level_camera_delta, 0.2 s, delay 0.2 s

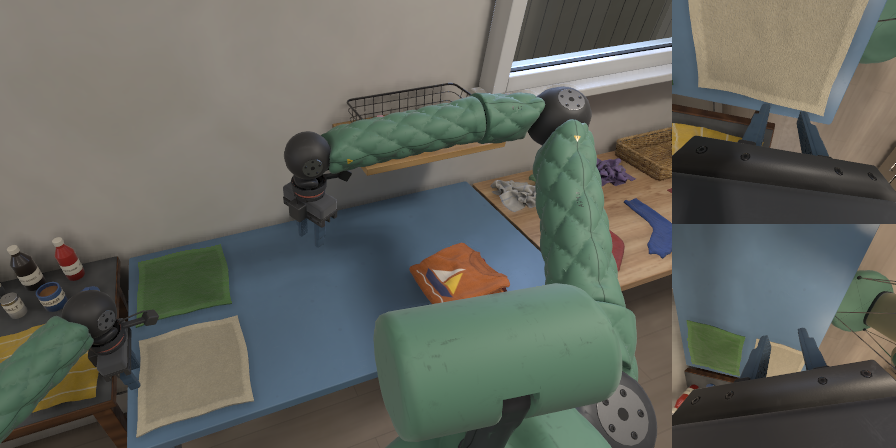R -61 628 721, -2 100 6, 74 6 -67, 39. L -442 840 518, 7 100 3, 33 0 -94, 39. Base. Camera 1714, -1 64 77, 100 1 0

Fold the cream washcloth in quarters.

R449564443498517501500 L506505484499501502500 B500500500
